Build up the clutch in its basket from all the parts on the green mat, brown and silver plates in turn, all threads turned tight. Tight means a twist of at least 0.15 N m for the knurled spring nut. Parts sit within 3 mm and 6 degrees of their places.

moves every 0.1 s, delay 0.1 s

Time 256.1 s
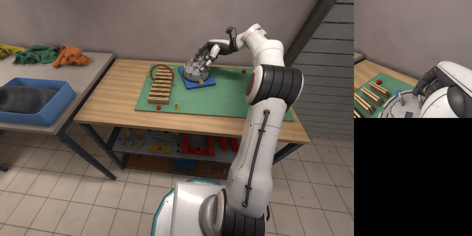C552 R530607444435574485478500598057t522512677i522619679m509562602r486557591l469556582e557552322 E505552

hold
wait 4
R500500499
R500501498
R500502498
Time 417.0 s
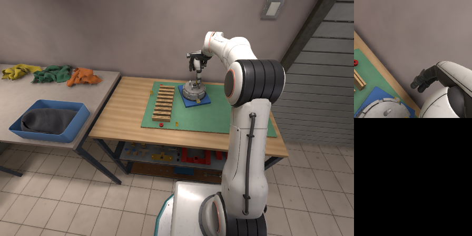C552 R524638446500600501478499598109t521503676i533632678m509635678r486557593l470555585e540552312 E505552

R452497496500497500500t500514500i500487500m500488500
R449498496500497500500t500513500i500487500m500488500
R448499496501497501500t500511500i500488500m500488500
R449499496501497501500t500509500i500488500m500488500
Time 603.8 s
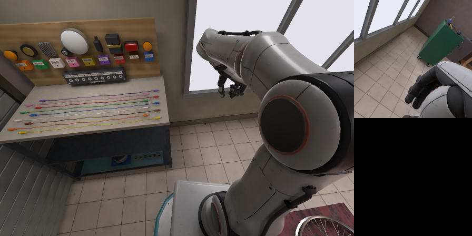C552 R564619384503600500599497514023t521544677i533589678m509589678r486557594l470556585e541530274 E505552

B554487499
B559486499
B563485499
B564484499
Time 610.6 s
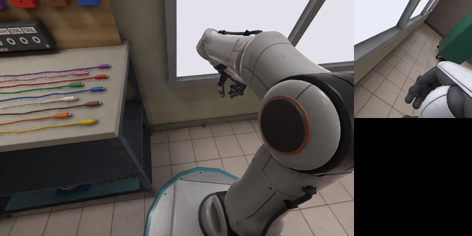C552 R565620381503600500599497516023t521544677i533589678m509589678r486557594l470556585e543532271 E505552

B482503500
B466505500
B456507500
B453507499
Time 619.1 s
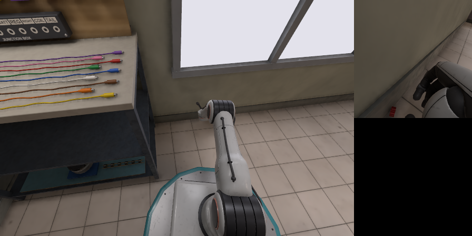C552 R568751453487593534591498540019t524539654i524595656m509562605r486557594l470556585e545612350 E505552

R500506504502501501500
R499508506503500501500
R499511507503500501500
R499513508504501502500
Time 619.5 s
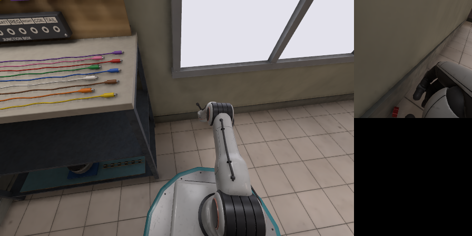C552 R567754455487592536592498540019t524539654i524595656m509562605r486557594l470556585e546616350 E505552

R499513508504501502500
R499513508504501501500
R499511508504501501500
R499510506504501501500
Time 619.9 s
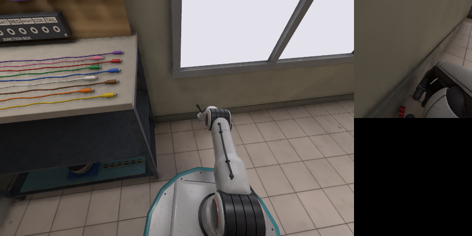C552 R567761459485589542592498538019t524539654i524595656m509562605r486557594l470556585e546627349 E505552

R499507505
R499504503
R500500502501500500500
hold
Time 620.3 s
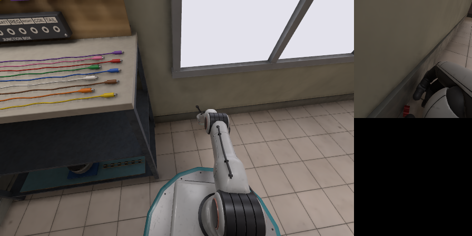C552 R566763461484588544592497538019t524539654i524595656m509562605r486557594l470556585e545631349 E505552

hold
hold
R500501500501500501500
R500504501
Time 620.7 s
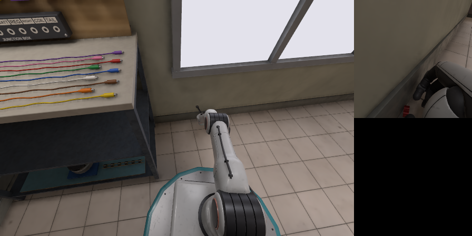C552 R566763461484588544592497538019t524539654i524595656m509562605r486557594l470556585e545631349 E505552

R500507501502500501500
R500507502503500501500
R500509502503500501500
R500508503503500501500
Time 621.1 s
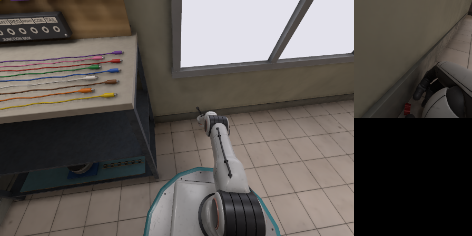C552 R566767462483586547592498538019t524539654i524595656m509562605r486557594l470556585e546637347 E505552

R500507501
R500505501
R500504501
R499504501
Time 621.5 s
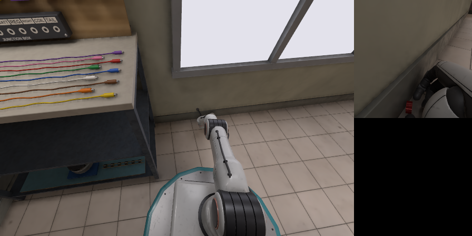C552 R566770463482586548593498538019t524539654i524595656m509562605r486557594l470556585e546641346 E505552

R500502501
R500502500
hold
Rt499500501
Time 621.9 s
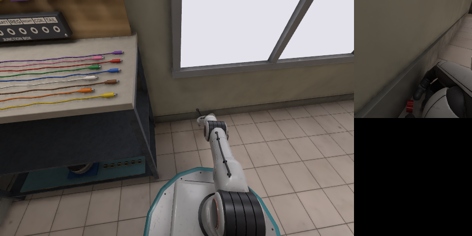C552 R565771462481586548592498539019t525538654i524595656m509562605r486557594l470556585e546643344 E505552

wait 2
R500501500501499500500
R500500501
R499500501500499500500
R498500501500498500500
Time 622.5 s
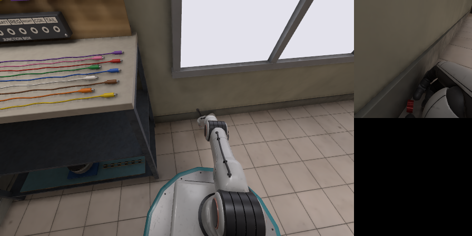C552 R565771462480585548592498540019t524538654i524595656m509562605r486557594l470556585e547643344 E505552

R497500500500498499500
R497500500500498499500
R496500500t499498501
R495500500500498500500
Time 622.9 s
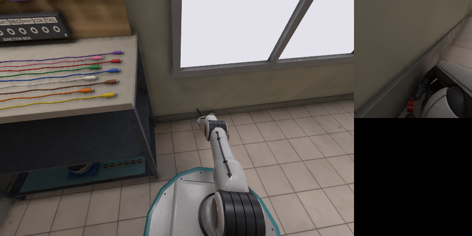C552 R566771463480585548591498541018t524540654i524596656m509562605r486557594l470556585e547643346 E505552

R494500499
R495500499499497499500i500498500
R495500500499497499500
R495500500t499497501
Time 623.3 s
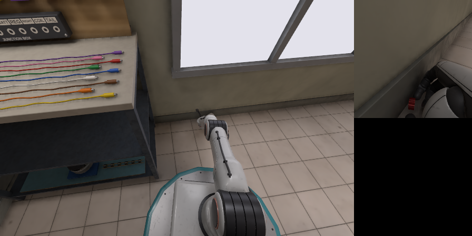C552 R564771463480586547590498543018t524539654i524596657m509562605r486557594l470556585e546642346 E505552

R494500500500497500500t499496502
R494500500
R495500500499497499500i500498500
R495500500
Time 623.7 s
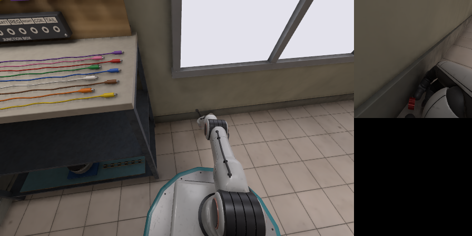C552 R563771463479586547590499544018t524539655i524596657m509562605r486557594l470556585e546641347 E505552

hold
Rt498496501i500497500
hold
Ri500497499
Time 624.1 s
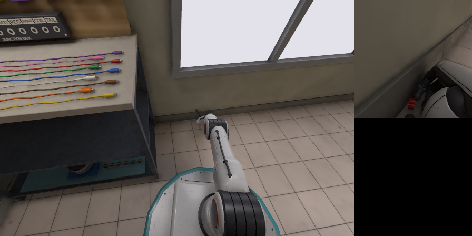C552 R562771461478586546589498545019t524538655i524595657m509562605r486557594l470556585e546641345 E505552

Rt499501500i501495499
R499501501i500498499
R503500501t500503499i501497499m500500498r500500498l500500498
R505500502500500500500t500505499i501496499m500499495r500500496l501500496
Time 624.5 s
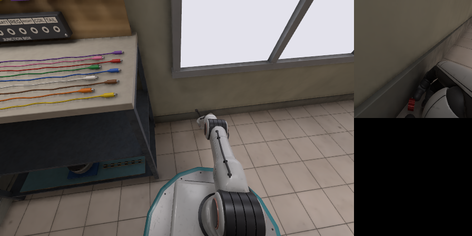C552 R562771461478586546589498546018t524538655i524592656m509562605r486557594l470556585e547641345 E505552

R506499502r500500496l501501496
R504499501500500499500t500504499i500498499m500500495r500500496l501501496
R502499502t500503500i500499500m500500495r500500496l501501496
R500499502t500503500i500499500m500500496r500500496
